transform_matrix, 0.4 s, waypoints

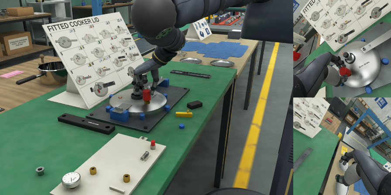R 419 -437 312, 0 0 -100, 100 0 0, 40, tips 15 19 124, 24 75 125, 6 74 125, -10 40 66, -21 39 60. L 388 263 93, 0 1 -100, -98 -20 0, 22, tips 15 -27 124, 24 -63 125, 6 -65 126, -10 -43 56, -22 -42 51. Camera -138 1005 457, 53 -75 -39, -82 -58 -1
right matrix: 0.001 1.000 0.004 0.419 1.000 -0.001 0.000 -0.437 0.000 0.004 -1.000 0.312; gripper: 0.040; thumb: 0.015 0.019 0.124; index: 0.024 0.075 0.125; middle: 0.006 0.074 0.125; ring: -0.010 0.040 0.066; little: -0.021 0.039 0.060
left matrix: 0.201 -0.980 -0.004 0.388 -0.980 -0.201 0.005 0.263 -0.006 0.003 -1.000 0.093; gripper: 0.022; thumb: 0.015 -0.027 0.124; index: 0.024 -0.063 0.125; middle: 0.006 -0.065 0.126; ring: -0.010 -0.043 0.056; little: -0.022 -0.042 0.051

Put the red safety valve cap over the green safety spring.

right gripper: 0.041; ring: -0.010 0.040 0.065
left matrix: 0.201 -0.980 -0.003 0.389 -0.980 -0.201 0.005 0.263 -0.005 0.002 -1.000 0.087; gripper: 0.007; thumb: 0.016 -0.045 0.119; index: 0.022 -0.055 0.122; middle: 0.006 -0.057 0.122; ring: -0.011 -0.043 0.056; little: -0.021 -0.041 0.051
